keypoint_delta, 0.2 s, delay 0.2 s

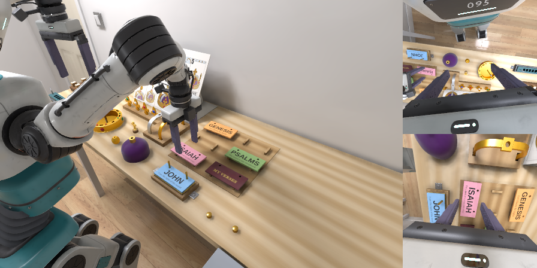R -81 520 630, 1 100 0, 69 -1 72, 66. L -413 283 715, 0 100 0, -91 0 42, 128. Base. Camera 580, -3 60 80, 100 6 0

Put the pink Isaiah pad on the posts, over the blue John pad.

R501527501498499498498501498 L500500500 B500500500
